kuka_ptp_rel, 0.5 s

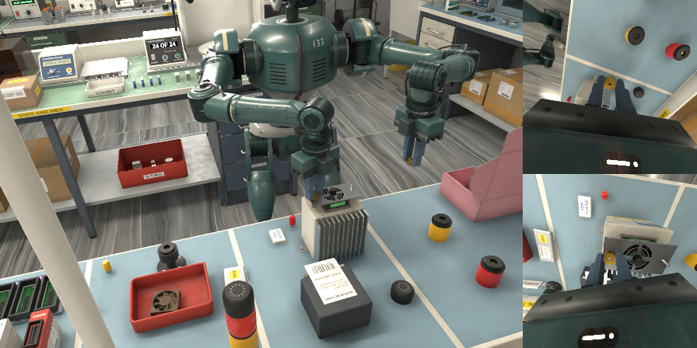R joints 87 12 -83 70 -95 96 -152, 536 -39 184, -1 -1 -100, -48 88 0, 21. L joints 91 40 -79 88 -90 101 155, 512 209 238, 1 0 -100, 95 30 1, 21. Torso joints 403. Base. Camera 1288 -219 756, -83 6 -55, 11 99 -5

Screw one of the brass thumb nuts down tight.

R: PTP_REL {A1 -0.65, A2 -0.08, A3 1.07, A4 -0.13, A5 -0.90, A6 0.70, A7 63.56}
R: GRIP(0.4)
L: GRIP(0.0)
